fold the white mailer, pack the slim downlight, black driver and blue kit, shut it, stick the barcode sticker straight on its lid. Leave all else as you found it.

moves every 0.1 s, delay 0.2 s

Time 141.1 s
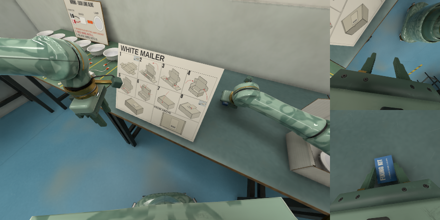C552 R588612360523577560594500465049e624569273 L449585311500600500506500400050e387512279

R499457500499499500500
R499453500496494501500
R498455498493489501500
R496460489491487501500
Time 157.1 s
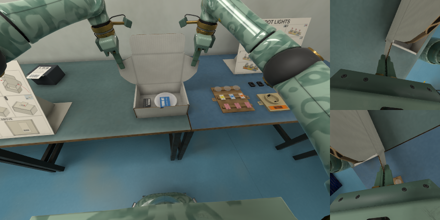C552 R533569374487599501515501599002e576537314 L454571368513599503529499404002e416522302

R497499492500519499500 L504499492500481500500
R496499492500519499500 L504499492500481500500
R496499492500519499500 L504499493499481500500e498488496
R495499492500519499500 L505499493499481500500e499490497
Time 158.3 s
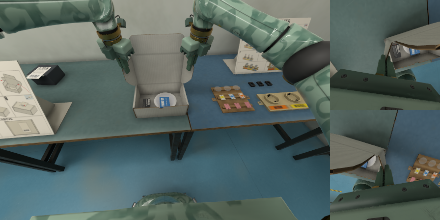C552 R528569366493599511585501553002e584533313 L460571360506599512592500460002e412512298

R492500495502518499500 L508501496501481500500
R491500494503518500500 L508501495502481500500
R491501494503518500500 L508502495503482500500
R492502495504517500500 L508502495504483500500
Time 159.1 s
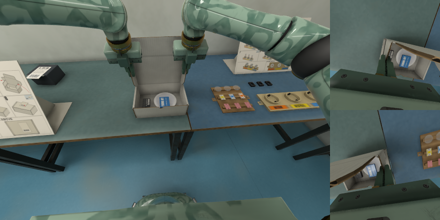C552 R523570361498597526600500507002e585528312 L466572356498597526600500508002e416504296

R500513487517499500500 L500514486516500502500
R500513487517499500500 L500515486516500501500
R500514488516499500500 L500516487515500501500
R500515489517500500500 L500516487515500502500
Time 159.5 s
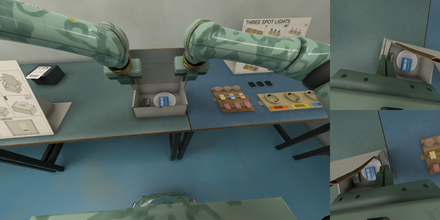C552 R523575355496586551600501507002e594534309 L467577350496586551600500508002e411500292

R501516490517500500500 L500517488516501502500e501516509
R501517490517500500500 L500518489516501501500e499529513
R500517492517500500500 L501518492516500501500e500537515
R500517493517500500500 L501518493516500501500e499542514
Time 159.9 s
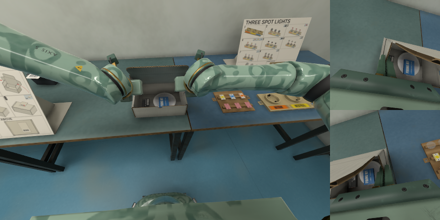C552 R523581350494570572600501507002e599541307 L467583345494569572600500507002e412503294

R500518494517500500500 L501518494516501501500e501546512
R500517495516500500500 L502516495515501501500e500545509
R500511496510500500500 L502511497510500500500e500533505
hold
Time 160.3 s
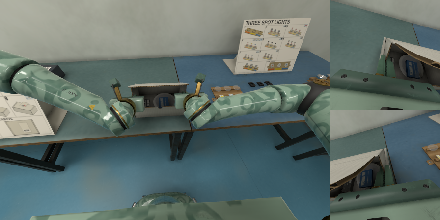C552 R523589348493549587600501507002e599551305 L467591343493549587600500508002e412521300

R500501499
hold
L501500499500501501500
R500500500499500499528 L501499499500501501528
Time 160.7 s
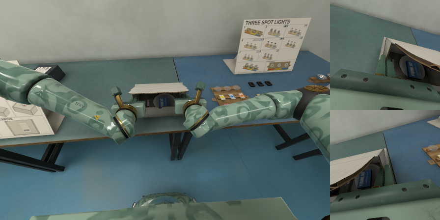C552 R523590347493543590600501507002e599555304 L467593342493544590600499509002e412529301

R500499500 L501498500e497502499
L500498500e494506498
R500504494 L500504494e493516498
R501509487 L501509487e493525498
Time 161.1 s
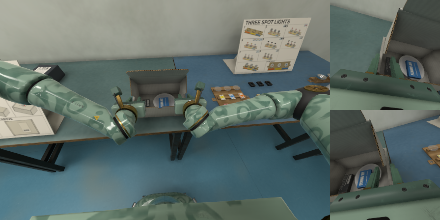C552 R523590347493543590600500507030e598556304 L468593342493544590600500508030e411530301

R501509484 L501508484e492529496
R501504484 L500507483498500499500e490528493
R498496486 L499505488493501494500e480518488
R495490490499500499510 L496501495489501488500e471506483
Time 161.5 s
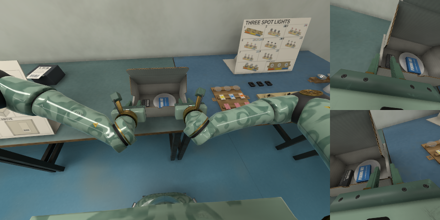C552 R524593342493544590600500507030e598559304 L468594337493542590600500508030e408539300

R493486491492500499500 L495498499487501485500
R492485488484500499515 L495495499488502484500
R492484486481500499500 L496490498489502484500
R492485486481500499510 L497490497488502485500
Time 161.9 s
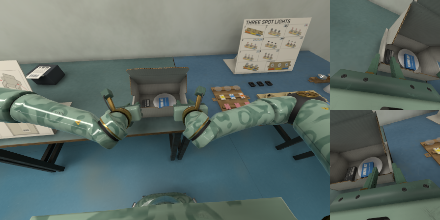C552 R522589337494551586600500507050e597560303 L467593335503555583598484507030e399542294

R492485486481501499500 L497491498488502485500
R493484486480501498500 L496490498489501485500
R492483486480500498500 L496490498489501485500
R492483485480500499500 L497490498488502485520
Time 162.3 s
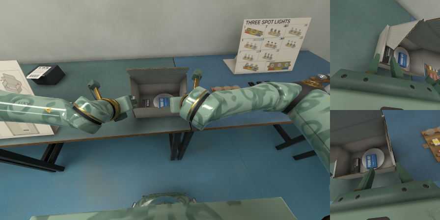C552 R519583330495573568600500507060e592554307 L465590334518566573593463510030e388536285

R493483485480501499500 L497490498488502485500
R493483486481500498500 L496489498489502485532e487491480
R495488489487493496500 L496489498489502485500
R498493493495486494500 L496489498489501485520
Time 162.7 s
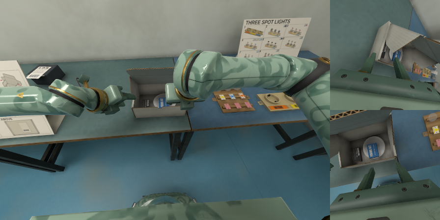C552 R516576324497589545600500508060e588541311 L464585333535571561583446516064e380533276

R500496496500483493500 L497489499489501485500
R499497496501482493500 L497488499489502485500
R499497496500483493500 L496488499489502485500
R499497496500483493500e496503501 L496489500488501485500
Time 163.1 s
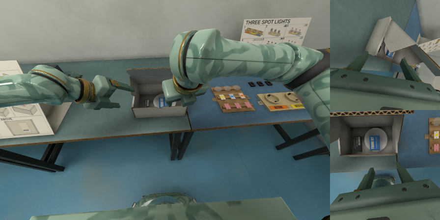C552 R514573321497593538596491528060e586536312 L462581333552570549569432524090e375530268

R499496496500483493500e496504501 L496488500488501485500
R499497496500482493500e496503500 L496488500489502485500
R499497496501482493500e497502500 L497488500489502485500
R499496496501483493500e497502501 L497488500489502485500
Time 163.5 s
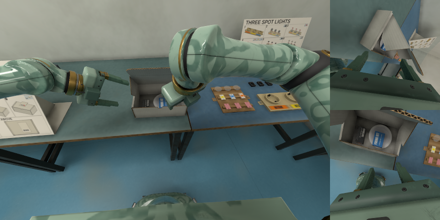C552 R514571320497593537584482552060e585537312 L460576333568563536553423535090e373531264

R500496496500483493500 L497487501489502485500
R499497496500483493500 L498486502489502484500
R499497495500483493500e499492501 L499486502489502484500
R499496495500482493500 L500485502488501485500e502513504
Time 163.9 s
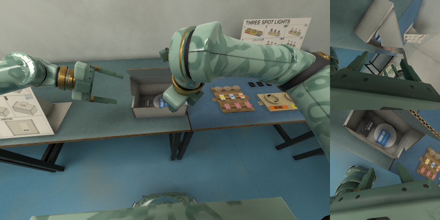C552 R514570318497593537565473571060e584538313 L458571334582551525536419547090e372534262

R500496496501482493500 L501485502488501485500e503520504
R499497496501482493500e499492500 L502485503489502484500e506533504
R499496496500483493500e499491500 L501485503489502484500e509543504
R499496496500483493500e498496501 L501485503489502485500e512545504
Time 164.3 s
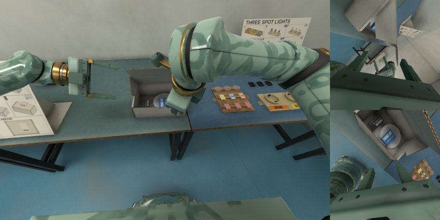C552 R513569316497593538541467585060e583537313 L458565335592535516519422560090e373540264

R500497496500483493500e499494501 L501485504489501485500e515544505
R500497496500483493500e499493500 L502485505489501484500e519542506
R499496496501483493500 L502485504489502484500e521539506
R499496496501483493500 L502486504489502485500e522534506
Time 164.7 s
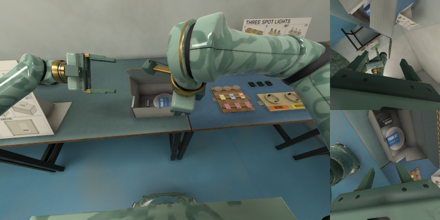C552 R513567315497593537514463592060e583533313 L459558336598516510504430572090e377558265

R500498497500490496500 L502492503493501491500e514521503
R500499499500497499500 L501497501e505507501
Le501502500
R500499499500500500500
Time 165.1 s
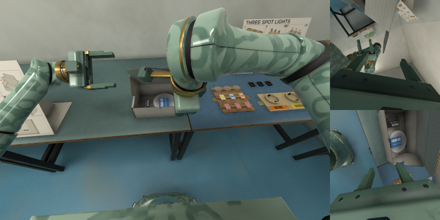C552 R513567313497593538493462592060e582533313 L460554338600500507494440580090e385571268

hold
L501499499
hold
L506499499
R500500500 L516500499e510509504
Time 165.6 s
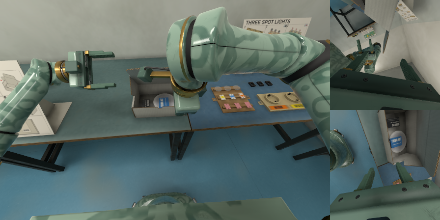C552 R513566313497593538493462592060e582533313 L460554338600500507494440580090e385572268

L524500500e516515507
L526499501e518516509
L524499501e516512509
L520499501e512507507
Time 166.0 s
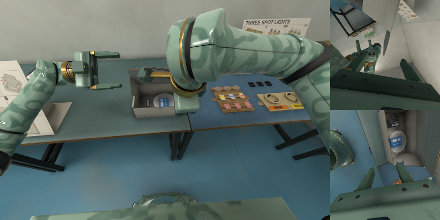C552 R513567314497593538493462592060e582533313 L465554338600500507494440580090e389575270

L514499500
hold
hold
hold
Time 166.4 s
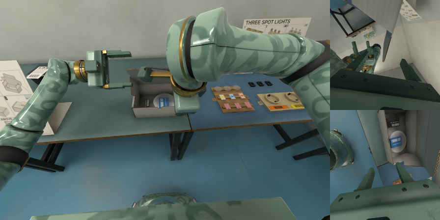C552 R513566314497593538493462592060e582533313 L474554339600500507494440580090e395579273

L500499499500500500460
L501499499500500500460
L500500499500500500460
L500500499500500500460
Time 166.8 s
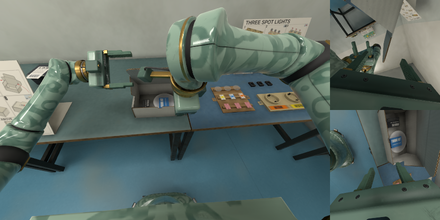C552 R513566314497593538493462592060e582533313 L474554339600500507494440580076e395579273

L500499500500500500460
L500499500500500500460
L500500499500500500486
L500500499
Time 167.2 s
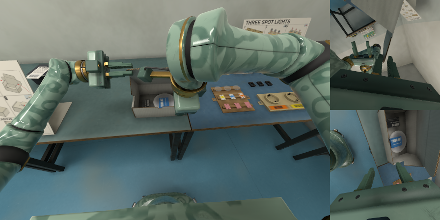C552 R513566314497593538493462592060e582533313 L474554339600500507494440580002e395579273

hold
hold
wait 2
L500503496508499500500
L500506493516499500500
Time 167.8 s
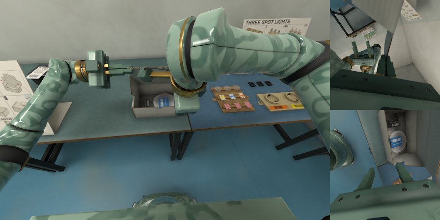C552 R513566314497593538493462592060e582533313 L474554339600500507495440580002e395579273

L500508492518499500500
L500508492518500501500
L500509493519500501500
L500509493520500501500
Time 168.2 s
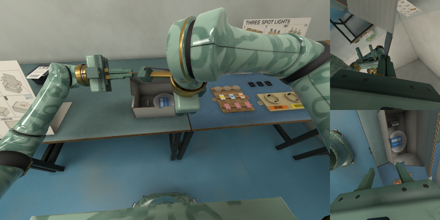C552 R513566314497593538493462592060e582533313 L475557336600500507495424565002e395582271

L500510494520500500500
L500509495520499500500
L500510495520499501500
L500510496520500501500
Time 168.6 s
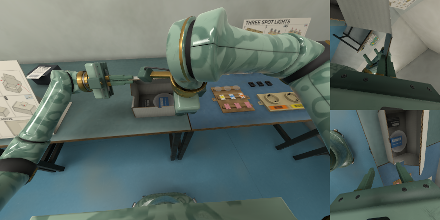C552 R513566314497593538493462592060e582533313 L475561333600500507497409542002e397587267

L500510496519500501500
L500510497519500500500
L500510497519500500500
L501510498519500501500
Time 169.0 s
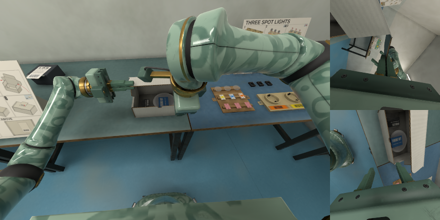C552 R513566314497593538493462592060e582533313 L475565331600501507500401516002e400591264

L501510499519500501500
L500510499520500500500
L500510500520499500500e515511495
L500510501519499500500e516511496
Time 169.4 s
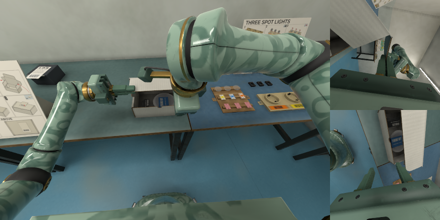C552 R513566314497593538493462592060e582533313 L475570331600501507502401488002e404595262

L500509501519500500500
L501509501519500500500
L501509502519500500500
L500509503519499500500
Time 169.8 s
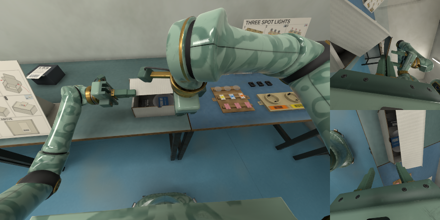C552 R513567314497593538493462592060e582533313 L475575331600501507504408461002e410599261

L500508504520499500500
L501508504520499500500
L501507504519500500500
L501506504517500499500
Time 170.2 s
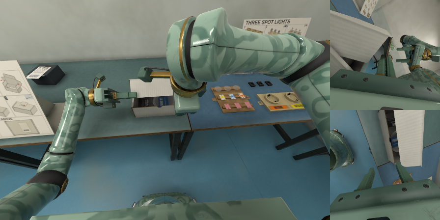C552 R513566314497593538493462592060e582533313 L475579333600501507506423437002e414601261

L501503503511500499500
hold
hold
L500499499501500498500
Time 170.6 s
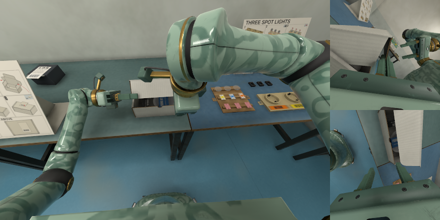C552 R513567314497593538493462592060e582533313 L475581334600502507506436423002e418602262

hold
hold
L501497494493500498510
L501495489486500498525e496503490
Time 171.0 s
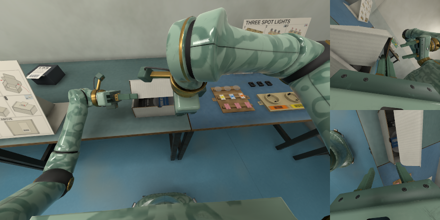C552 R513566314497593538493462592060e582533313 L475581334600501507506437423002e418602262

L501493488482500497500
L500491490482500498519
L500489493482501498500
L500488495482501498518
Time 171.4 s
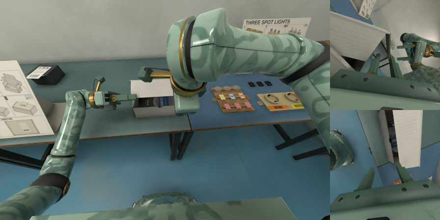C552 R513567314497593538493462592060e582533313 L475579330600500508505422438041e416602259

L497487497484500499500
L493487499488500499500
L486491499494501499500
L480497498
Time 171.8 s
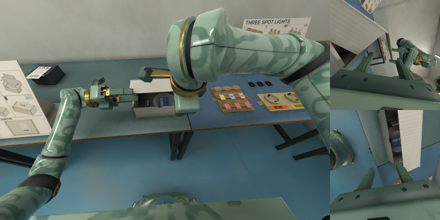C552 R513567314497593538493462592060e582533313 L474574329600500508504409459064e410600258

L476502499500500500500
L477505502499499501483e491496497
L482511506496499507500
L488517510492498512472
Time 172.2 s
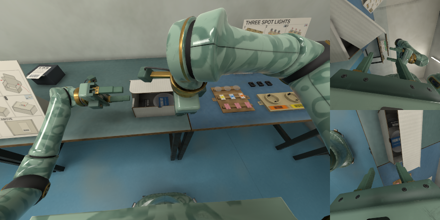C552 R513567314497593538493462592060e582533313 L466573328600500508503407463064e404597257

L492521513489497515500
L495522514489497516483
L496523514489497516500
L497523514489497516500
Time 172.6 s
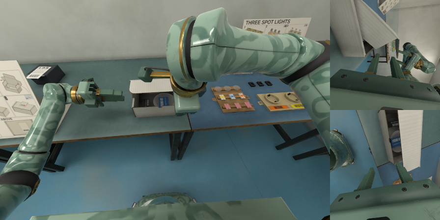C552 R513566314497593538493462592060e582533313 L460581333598518510520405475017e399593259

L498523513489497516500
L501521512489497516500
L508518510490496516500e504490518
L515513507491497515500e507492518
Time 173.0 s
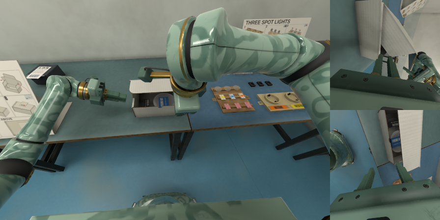C552 R513566314497593538493462592060e582533313 L459591339591542508542410492014e396586266

L517507503494498510500
L514503501
L507505500
L503507499
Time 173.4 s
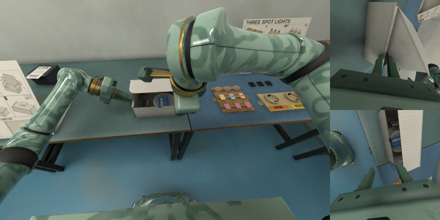C552 R513566314497593538493462592060e582533313 L464596342582558506557418504014e398583273

L501506499
hold
hold
hold
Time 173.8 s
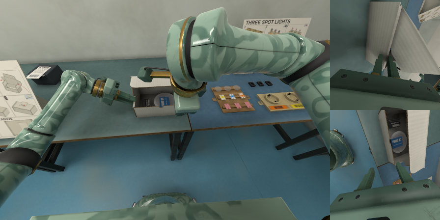C552 R513566314497593538493462592060e582533313 L465598342582557506557418504014e399584273

L501502500
L501504500
L501505500
hold
hold
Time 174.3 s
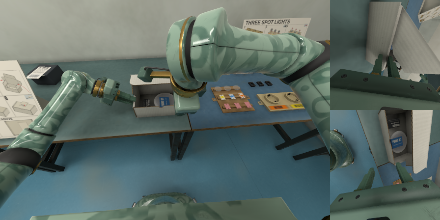C552 R513566314497593538493462592060e582533314 L465598342582557506557418504015e399584273

hold
hold
hold
R500500501
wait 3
R491492507e493488501
R480484514e483481502
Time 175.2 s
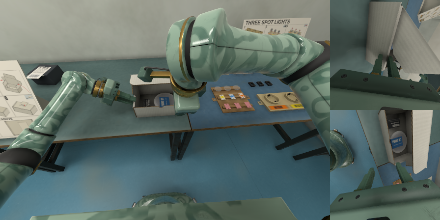C552 R513567314497593538493462592060e582533314 L465598342582557506556418504016e399584273

R472478518
R470477520
R469477522
R469478523
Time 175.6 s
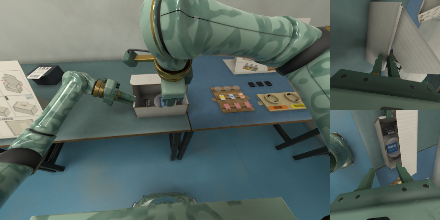C552 R504560320498593537493463592060e576527315 L465599342582557506557418504016e400584273

R469484527e468501501
R470492531e469505500
R471499533e470506499
R473503533e470512499
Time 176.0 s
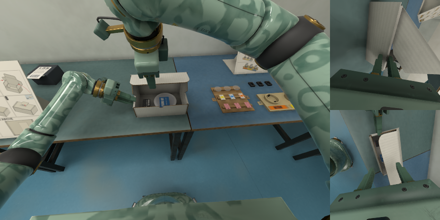C552 R490552330498593537493463593060e562524315 L465599342582557506557418504016e400584273

R479515526
R486526517501499500500
R493528507
R498525499
